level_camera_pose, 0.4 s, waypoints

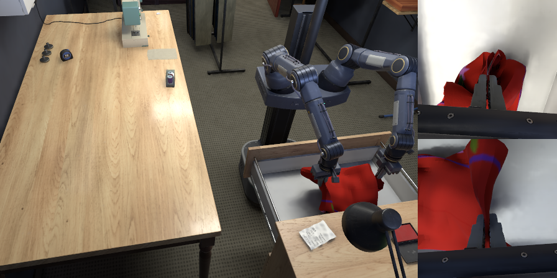R 548 1138 870, 11 99 3, -98 12 -18, 6. L 830 1137 924, 1 100 1, 18 0 -98, 3. Base. Camera 1980, 3 71 70, 100 -4 0
R637784468511599503402512482006 L708784481501600501518500402003 B500500500

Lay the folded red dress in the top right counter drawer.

R634809479511599503402511481005 L706810493501600500518500402002
